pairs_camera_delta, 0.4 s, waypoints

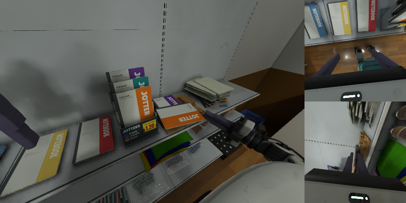R 282 69 526, -64 -46 62, 0 81 59, 16. L -270 83 146, 0 81 59, 88 -28 38, 128. Base. Head -28 36. Camera 416, 0 -81 -59

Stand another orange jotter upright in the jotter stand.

R: position x=-20 y=+2 z=-2 rotation rx=+0.1 ry=-0.1 rz=-0.1 | L: position x=+0 y=+0 z=+0 | base forward=+0 left=+0 turn_left=+0.0 | head pan=+0.1 tilt=+0.0
